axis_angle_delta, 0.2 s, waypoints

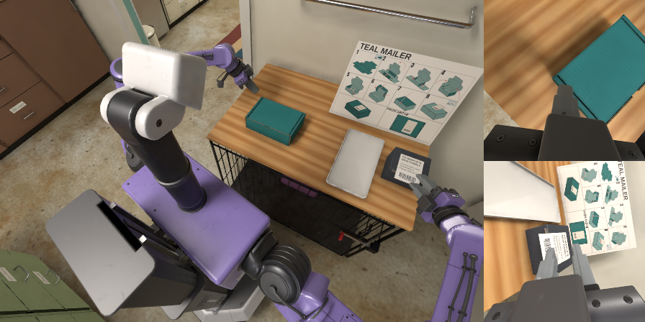R 555 -421 145, 74 56 -38, 42 7 91, 25. L 594 255 136, 40 -38 -84, -70 -72 -1, 0. Base. Camera -5 -237 798, 37 38 -85, 65 -76 -7

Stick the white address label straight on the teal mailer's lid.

right position: -0.6 0.0 -4.1; rotation: 0.03 0.09 1.00 0.5
left position: 0.0 0.0 0.0; rotation: 0.69 -0.73 0.04 0.1; gripper: 0.0
base: 0.0 0.0 0.0
